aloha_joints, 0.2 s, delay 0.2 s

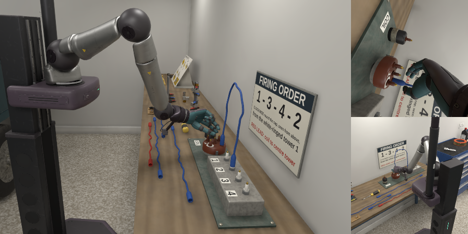R joints 26 70 28 105 -26 -54 -93, 658 38 928, 85 -32 -42, 38 92 8, 30, tips 15 24 124, 23 69 126, 6 69 125, -10 40 66, -22 39 59. Torso joints 797. Base. Camera 524 -989 1329, -3 95 -32, 100 5 5
[0.448, 1.227, 0.495, 1.825, -0.449, -0.934, -1.615, 0.31, 0.015, 0.024, 0.124, 0.023, 0.069, 0.126, 0.006, 0.069, 0.125, -0.010, 0.040, 0.066, -0.022, 0.039, 0.059, 0.797, 0.000, 0.000, 0.000]

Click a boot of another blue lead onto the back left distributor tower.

[0.390, 1.184, 0.635, 2.025, -0.124, -1.014, -1.564, 0.31, 0.015, 0.024, 0.124, 0.023, 0.069, 0.126, 0.006, 0.069, 0.125, -0.010, 0.040, 0.065, -0.021, 0.039, 0.059, 0.798, 0.000, 0.000, 0.000]
